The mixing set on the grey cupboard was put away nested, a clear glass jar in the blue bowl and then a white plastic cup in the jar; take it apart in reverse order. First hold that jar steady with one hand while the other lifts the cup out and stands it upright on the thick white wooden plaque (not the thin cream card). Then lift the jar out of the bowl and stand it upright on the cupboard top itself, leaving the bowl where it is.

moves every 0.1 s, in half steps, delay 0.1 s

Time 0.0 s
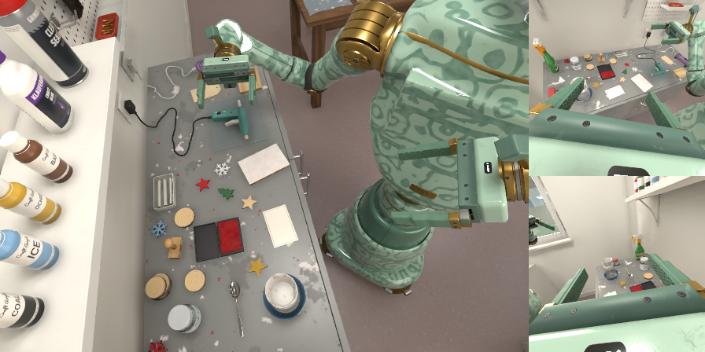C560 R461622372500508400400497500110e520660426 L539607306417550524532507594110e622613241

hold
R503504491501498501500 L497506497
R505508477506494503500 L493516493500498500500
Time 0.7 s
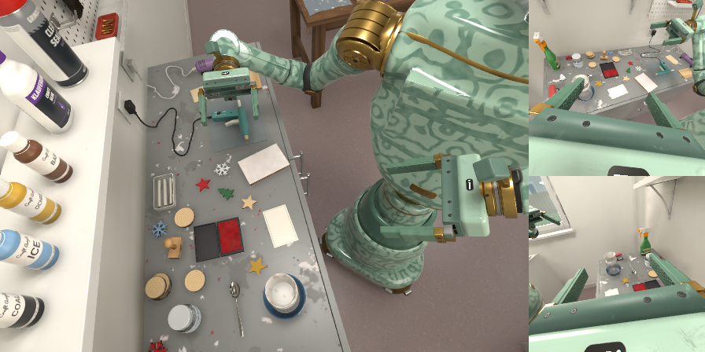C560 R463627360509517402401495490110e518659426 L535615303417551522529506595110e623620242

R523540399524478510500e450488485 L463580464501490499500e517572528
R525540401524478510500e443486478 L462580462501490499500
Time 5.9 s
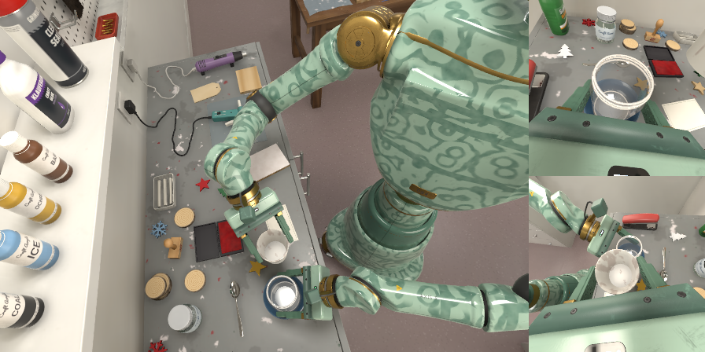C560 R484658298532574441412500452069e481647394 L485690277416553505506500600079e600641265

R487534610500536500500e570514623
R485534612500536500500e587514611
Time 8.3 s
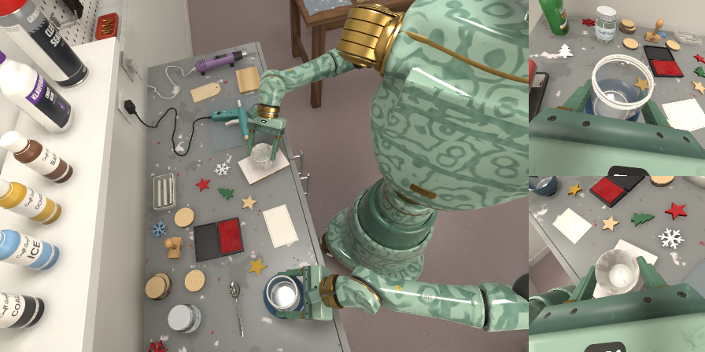C560 R473692380475574438408500538069e555650439 L485690277416553505506500600079e600641265

R500498500
hold
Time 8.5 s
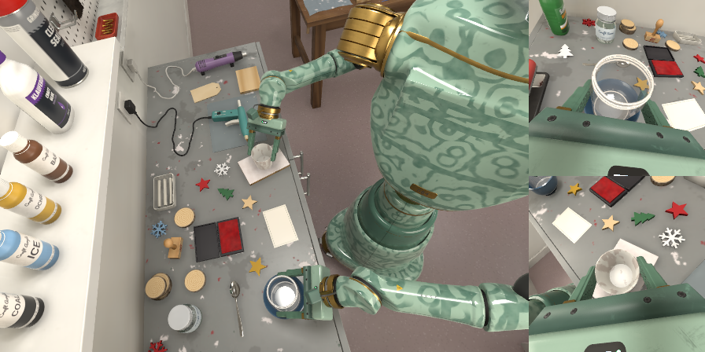C560 R473692379474574438408500538069e555651439 L485690277416553505506500600079e600641265

hold
R501500501
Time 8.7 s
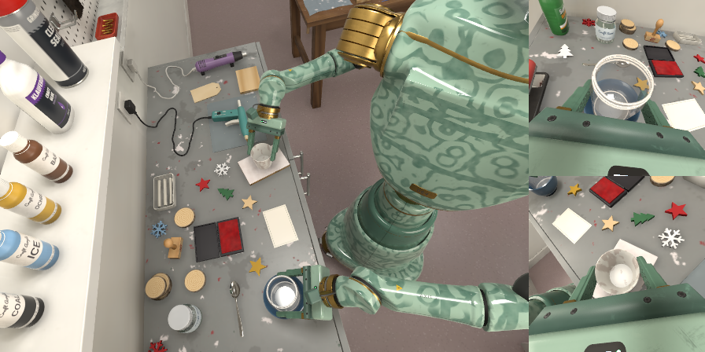C560 R473692380475574438408500538069e555650439 L485690277416553505506500600079e600641265

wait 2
R500500500500500500525
hold
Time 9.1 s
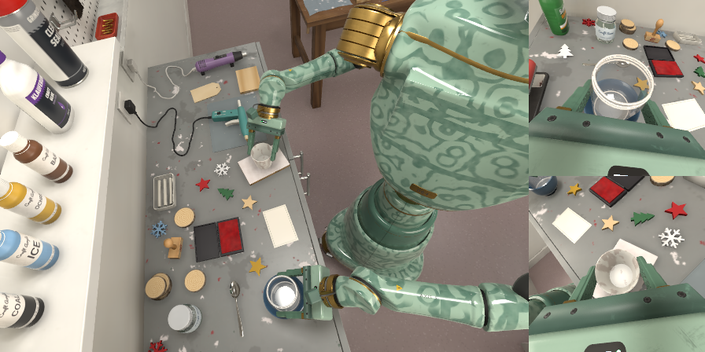C560 R473692380475574438408500538070e555650439 L485690277416553505506500600079e600641265

hold
hold
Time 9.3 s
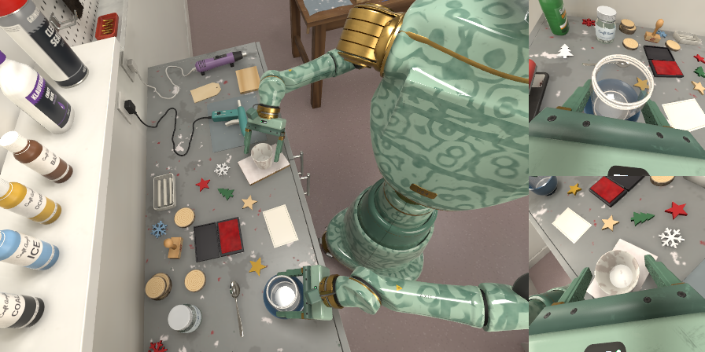C560 R473692380475574438408500538094e555650439 L485690277416553505506500600079e600641265

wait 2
R506486511 L500482500
R513472527 L500464500
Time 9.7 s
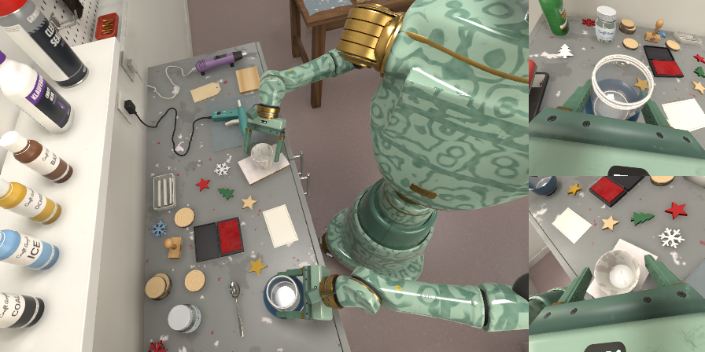C560 R473692380475574438408500538094e555650439 L485690277416553505506500600079e600641265

R522452549 L501440501
R530434566501500501500 L504428507
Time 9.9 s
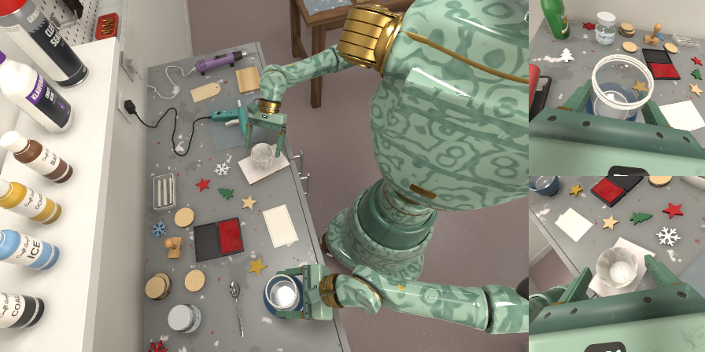C560 R475688383475574438408500538094e557648441 L485685277416553505506500600079e600640264

R533424575e547452521 L512434528500492500500
R532426573e544476501 L522452552500484500500
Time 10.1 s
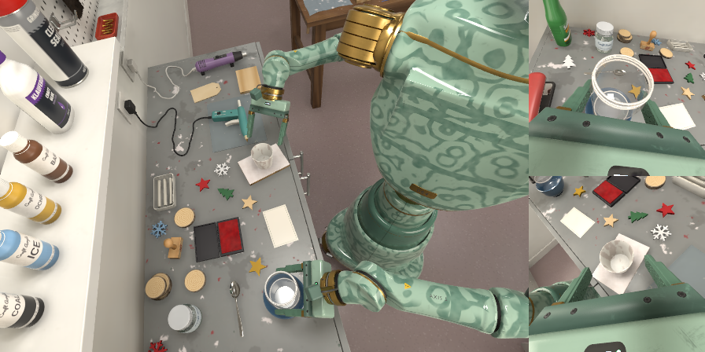C560 R477683389474574438408500538094e561643444 L485679277416553505506500600079e601637261

R524444558e531498488 L530476578500476500500
R516464538e517504489 L535496590500472500500
